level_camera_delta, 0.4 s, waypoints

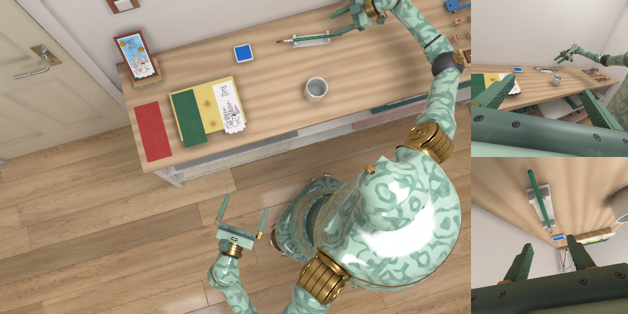R 353 1351 711, -74 66 -10, 14 0 -99, 56. L 24 1198 54, 32 7 94, 95 -5 -32, 110. Base. Camera 1471, -1 99 16, 100 1 0

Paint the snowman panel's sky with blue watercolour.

R442547495500501500479 L500500500
